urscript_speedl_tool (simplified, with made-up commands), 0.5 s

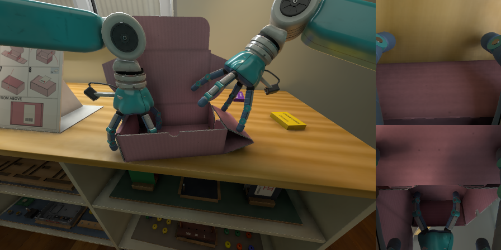R 66 132 309, -58 81 -7, -50 -42 -76, 126, tips 0 -77 121, 76 0 122, 0 75 122, -75 0 122. L -127 207 295, -7 100 -1, -75 -5 65, 113, tips 0 61 123, 62 0 123, 0 -65 123, -63 0 122. Base. Head 0 31. Camera 224, 0 51 86, 100 0 0

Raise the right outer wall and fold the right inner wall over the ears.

right: speedl(in_tool([-0.022, 0.021, 0.000, -0.18, -0.19, 0.00]), a=5)
right: rq_move(0)
right: set_thumb([0.000, 0.005, 0.004])
right: set_index([-0.002, 0.000, 0.001])
right: set_middle([0.000, 0.000, 0.000])
right: set_ring([0.000, 0.000, 0.000])
left: speedl(in_tool([0.000, 0.000, 0.000, 0.00, 0.00, 0.00]), a=5)
left: rq_move(57)
left: set_thumb([0.000, 0.000, 0.000])
left: set_index([0.000, 0.000, 0.000])
left: set_middle([0.000, 0.000, 0.000])
left: set_ring([0.004, 0.000, 0.001])
set_base([0.000, 0.000, 0.000])
set_head([0.00, 0.00])
